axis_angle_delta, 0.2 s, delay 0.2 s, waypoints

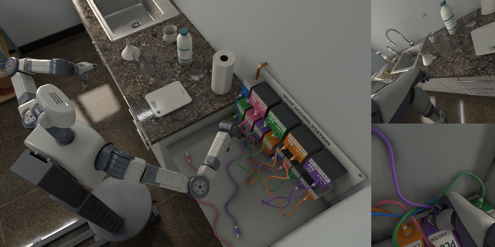R 570 -649 43, 34 -86 -38, 31 48 -82, 0, tips 20 45 123, 18 53 125, 7 45 63, -10 42 56, -22 42 51. L 402 198 272, 0 0 -100, -100 0 0, 96, tips 15 12 123, 21 -106 124, 4 -106 125, -13 -107 122, -28 -104 102. Base. Camera -152 -688 1375, 42 26 -87, 47 -88 -4

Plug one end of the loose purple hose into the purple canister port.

right position: 0.0 0.0 0.0; rotation: 0.29 0.08 0.95 0.6; gripper: 1.1; thumb: -0.5 -1.6 0.1; index: -0.3 1.4 0.0; middle: 0.0 -0.1 0.8; ring: 0.0 -0.2 0.9; little: 0.1 -0.2 0.6
left position: 0.1 0.0 0.0
base: 0.0 0.0 0.0
